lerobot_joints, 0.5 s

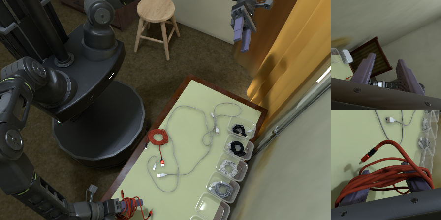R joints 37 51 -8 95 71 47 -61, 554 -330 61, 55 57 -61, 43 44 79, 61. L joints 53 52 53 60 33 80 131, 641 254 480, 29 -96 0, -62 -19 77, 43. Torso joints 370. Camera 719 -361 1045, -25 41 -87, 86 52 0
{"right_j1.pos": 37.2, "right_j2.pos": 50.9, "right_j3.pos": -8.1, "right_j4.pos": 95.0, "right_j5.pos": 71.2, "right_j6.pos": 47.1, "right_j7.pos": -61.2, "right_grip.pos": 55, "left_j1.pos": 53.3, "left_j2.pos": 51.8, "left_j3.pos": 52.5, "left_j4.pos": 60.2, "left_j5.pos": 32.7, "left_j6.pos": 80.1, "left_j7.pos": 130.7, "left_grip.pos": 39, "t1.pos": 370.0}

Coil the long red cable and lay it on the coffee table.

{"right_j1.pos": 18.8, "right_j2.pos": 50.6, "right_j3.pos": -19.2, "right_j4.pos": 93.0, "right_j5.pos": 58.9, "right_j6.pos": 34.0, "right_j7.pos": -37.7, "right_grip.pos": 57, "left_j1.pos": 53.3, "left_j2.pos": 51.8, "left_j3.pos": 52.5, "left_j4.pos": 60.1, "left_j5.pos": 32.7, "left_j6.pos": 80.1, "left_j7.pos": 130.7, "left_grip.pos": 39, "t1.pos": 370.0}
